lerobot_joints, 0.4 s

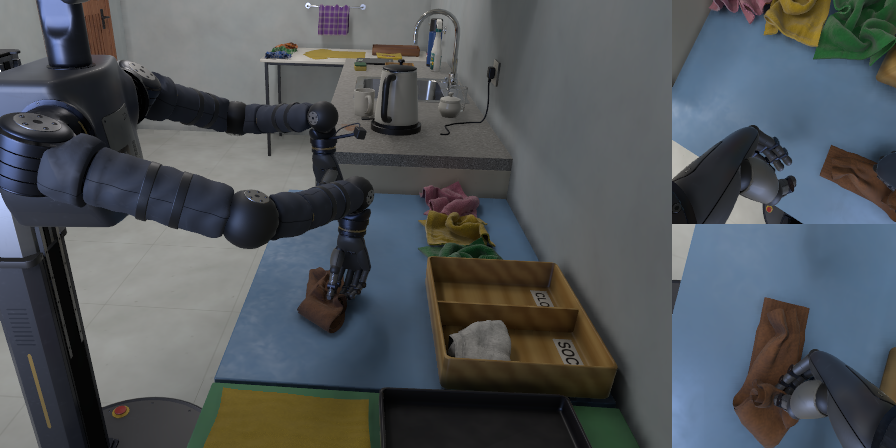R joints 71 1 -87 56 72 -91 -6, 521 -24 32, -35 -64 -68, 32 60 -73, 0, tips 15 41 125, 21 57 126, 3 55 126, -13 49 121, -27 51 109. L joints 54 49 -52 102 73 -96 101, 501 208 127, -30 -61 -74, -45 -59 67, 14, tips 15 -32 124, 21 -61 125, 4 -62 125, -12 -62 121, -28 -64 109. Torso joints 685. Base. Camera 500 -1004 670, 2 90 -43, 100 -2 2
{"right_j1.pos": 70.5, "right_j2.pos": 1.0, "right_j3.pos": -87.4, "right_j4.pos": 56.1, "right_j5.pos": 71.6, "right_j6.pos": -91.1, "right_j7.pos": -5.8, "right_grip.pos": 0, "right_thumb_x.pos": 14.8, "right_thumb_y.pos": 40.8, "right_thumb_z.pos": 125.0, "right_index_x.pos": 20.8, "right_index_y.pos": 56.7, "right_index_z.pos": 126.4, "right_middle_x.pos": 3.3, "right_middle_y.pos": 55.1, "right_middle_z.pos": 125.6, "right_ring_x.pos": -12.7, "right_ring_y.pos": 48.6, "right_ring_z.pos": 121.4, "right_little_x.pos": -27.3, "right_little_y.pos": 51.0, "right_little_z.pos": 108.7, "left_j1.pos": 53.7, "left_j2.pos": 49.2, "left_j3.pos": -52.3, "left_j4.pos": 101.5, "left_j5.pos": 73.0, "left_j6.pos": -95.8, "left_j7.pos": 100.6, "left_grip.pos": 15, "left_thumb_x.pos": 14.8, "left_thumb_y.pos": -32.4, "left_thumb_z.pos": 124.4, "left_index_x.pos": 21.2, "left_index_y.pos": -61.4, "left_index_z.pos": 125.2, "left_middle_x.pos": 3.7, "left_middle_y.pos": -61.5, "left_middle_z.pos": 125.5, "left_ring_x.pos": -12.4, "left_ring_y.pos": -61.9, "left_ring_z.pos": 121.4, "left_little_x.pos": -27.5, "left_little_y.pos": -63.9, "left_little_z.pos": 109.0, "t1.pos": 684.9, "forward.pos": 0.0, "left.pos": 0.0, "turn_left.pos": 0.0}

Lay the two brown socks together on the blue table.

{"right_j1.pos": 68.8, "right_j2.pos": 10.7, "right_j3.pos": -85.0, "right_j4.pos": 70.5, "right_j5.pos": 70.2, "right_j6.pos": -82.1, "right_j7.pos": -1.4, "right_grip.pos": 7, "right_thumb_x.pos": 15.1, "right_thumb_y.pos": 35.6, "right_thumb_z.pos": 124.3, "right_index_x.pos": 21.2, "right_index_y.pos": 57.8, "right_index_z.pos": 125.2, "right_middle_x.pos": 4.2, "right_middle_y.pos": 58.3, "right_middle_z.pos": 125.6, "right_ring_x.pos": -12.2, "right_ring_y.pos": 57.3, "right_ring_z.pos": 121.4, "right_little_x.pos": -27.3, "right_little_y.pos": 59.7, "right_little_z.pos": 109.2, "left_j1.pos": 53.7, "left_j2.pos": 49.1, "left_j3.pos": -52.3, "left_j4.pos": 101.6, "left_j5.pos": 72.9, "left_j6.pos": -95.8, "left_j7.pos": 100.7, "left_grip.pos": 14, "left_thumb_x.pos": 14.9, "left_thumb_y.pos": -32.5, "left_thumb_z.pos": 124.4, "left_index_x.pos": 20.8, "left_index_y.pos": -61.1, "left_index_z.pos": 125.0, "left_middle_x.pos": 3.7, "left_middle_y.pos": -60.7, "left_middle_z.pos": 125.1, "left_ring_x.pos": -12.4, "left_ring_y.pos": -61.9, "left_ring_z.pos": 121.4, "left_little_x.pos": -27.5, "left_little_y.pos": -63.8, "left_little_z.pos": 109.0, "t1.pos": 685.3, "forward.pos": 0.1, "left.pos": 0.0, "turn_left.pos": 0.0}
